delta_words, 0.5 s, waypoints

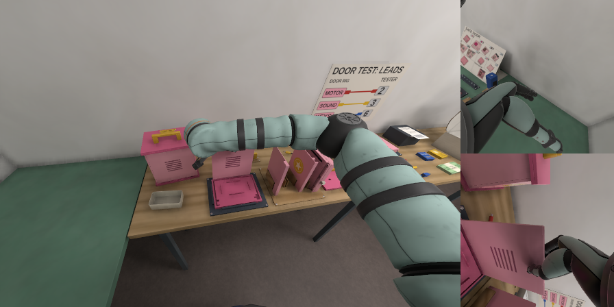R 22 347 417, 64 74 20, -25 -4 97, 0, tips 13 34 105, 20 46 105, 6 46 105. L -482 119 111, -59 50 64, 55 -33 77, 81, tips 13 10 103, 18 -89 104, 3 -89 105. Base. Head -10 32. Camera 529, 2 66 75, 100 -3 0

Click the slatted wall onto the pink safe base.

R right 1 down 11 away 3 cw 1 tipright 1t502514495i498493498m499493497 L right 0 B500500500
